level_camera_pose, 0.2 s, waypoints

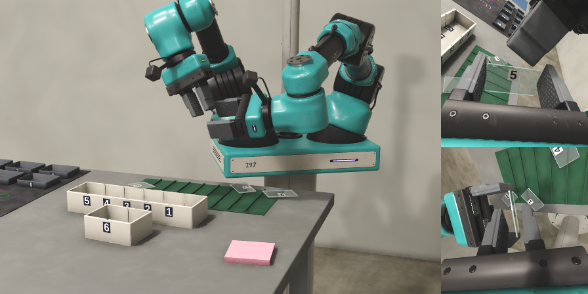R -39 250 1376, 40 87 -27, -80 48 36, 22. L -6 273 1371, -95 14 26, 19 -38 90, 69. Camera 445, 0 24 97, 100 0 0
R490562594540587473420548536022 L499568593405514526519462590069

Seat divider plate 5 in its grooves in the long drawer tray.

R492565593540588473420548536022 L498568593404515525518462591063
